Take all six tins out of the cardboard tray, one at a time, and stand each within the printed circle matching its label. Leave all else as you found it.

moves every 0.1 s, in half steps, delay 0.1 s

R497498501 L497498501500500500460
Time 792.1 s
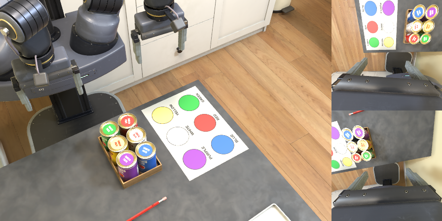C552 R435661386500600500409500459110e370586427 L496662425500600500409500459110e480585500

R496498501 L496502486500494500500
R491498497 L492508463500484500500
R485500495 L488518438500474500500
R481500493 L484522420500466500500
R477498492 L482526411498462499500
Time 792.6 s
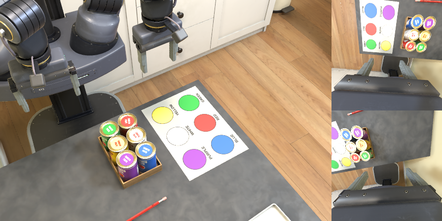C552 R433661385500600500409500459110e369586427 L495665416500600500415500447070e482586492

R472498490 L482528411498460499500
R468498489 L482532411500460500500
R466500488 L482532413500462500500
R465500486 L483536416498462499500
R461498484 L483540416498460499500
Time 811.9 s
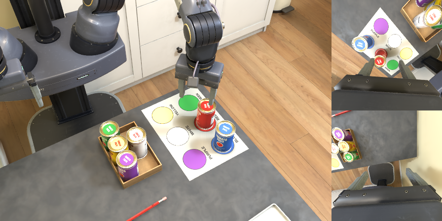C552 R413661377500600500409500459110e357585429 L518685405499600500407500536070e497597475

L407498452500530500500
L405502452500530500500
L408504453500530500500
L414508455500528500500
L421514460498526499500
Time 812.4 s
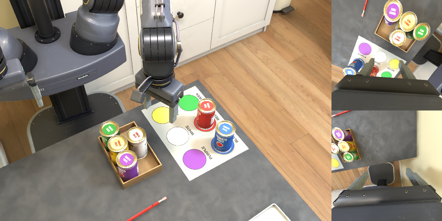C552 R413661377500600500409500459110e357585429 L494685393500600500420500560070e492598466

L444520472498518499500
L467520486500512500500
L485514495
hold
L497500501
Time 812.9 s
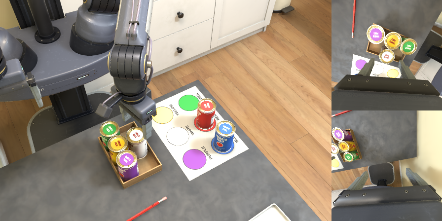C552 R413661377500600500409500459110e357585429 L481689386500600500430500572070e489601458

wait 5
L501500503
hold
hold
hold
L499518502
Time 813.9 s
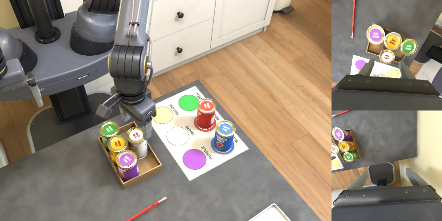C552 R413661377500600500409500459110e357585429 L481690386500600500430500572070e489601458

L498538499
L498556499
L500558500497498501500
L499552504
L499536502
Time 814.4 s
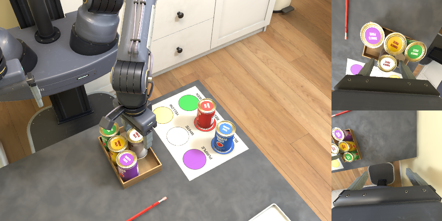C552 R413661377500600500409500459110e357585429 L481702385500600500430500571070e490605454

L499520502
hold
hold
L497498501500500500470
hold
hold
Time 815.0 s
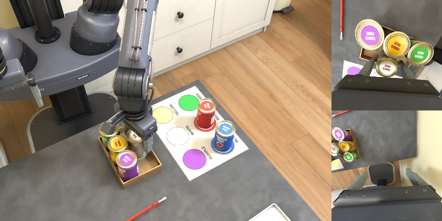C552 R413661377500600500409500459110e357585429 L481705386500600500430500571070e491606452

hold
hold
hold
hold
hold
L499474502
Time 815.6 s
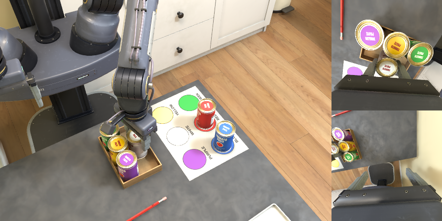C552 R413661377500600500409500459110e357585429 L481705386500600500430500571052e491606452

L501444503
L503414503
L512402508
L543418522
L578448538
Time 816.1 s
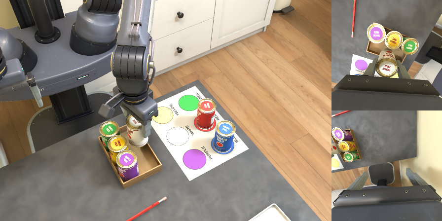C552 R413661377500600500409500459110e357585429 L483688387500600499430500571052e490601458

L598484547
L598508547
L580538539e533514520
L563560531
L536564519
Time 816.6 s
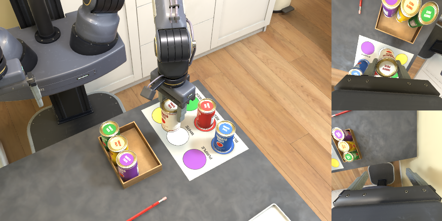C552 R413661377500600500409500459110e357585429 L506690397499600500430500571052e496600469

L512548508
L501524503
L499506502
hold
hold
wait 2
